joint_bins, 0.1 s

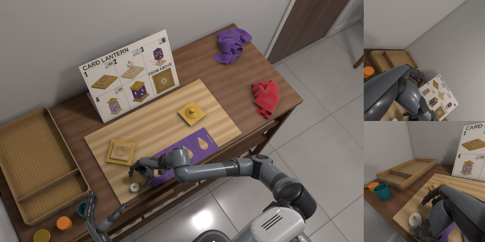R joints 32 28 -47 110 33 -59 73, 545 85 912, -16 62 -77, 99 13 -10, 38, tips 17 9 124, 27 83 125, 6 44 75, -13 41 67. L joints -21 53 30 130 -90 37 -101, 480 247 1172, 46 -89 -2, -86 -45 25, 96, tips 17 13 122, 29 -106 124, 6 -107 125, -18 -107 121. Torso joints 647. Camera 188 289 2239, 30 -35 -89, -65 -76 8

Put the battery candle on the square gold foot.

128 127 127 127 127 129 128 98 128 129 128 128 127 128 128 128 128 128 128 128 128 128 128 128 128 128 128 255 128 128 128 128 128 128 128 128 128 128 128 128 128
